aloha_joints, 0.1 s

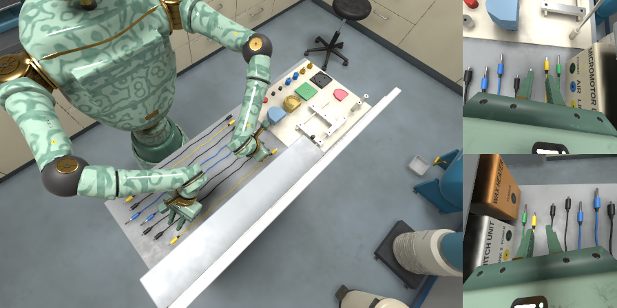R joints 95 11 -118 76 110 -113 0, 542 -178 73, 16 -58 -80, -96 -27 0, 25. L joints 96 20 -119 80 110 -112 2, 535 252 72, 8 61 -79, 99 -14 -1, 25. Torso joints 364. Base. Camera 720 -128 855, -29 31 -91, 67 75 4
[1.681, 0.354, -2.085, 1.392, 1.922, -1.960, 0.027, 0.23, 1.661, 0.190, -2.052, 1.329, 1.917, -1.969, 0.004, 0.23, 0.364, 0.000, 0.000, 0.000]

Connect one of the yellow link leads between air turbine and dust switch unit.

[1.628, 0.317, -2.067, 1.271, 1.901, -1.927, -0.010, 0.23, 1.604, 0.144, -2.034, 1.191, 1.897, -1.941, -0.047, 0.23, 0.364, 0.000, 0.000, 0.000]
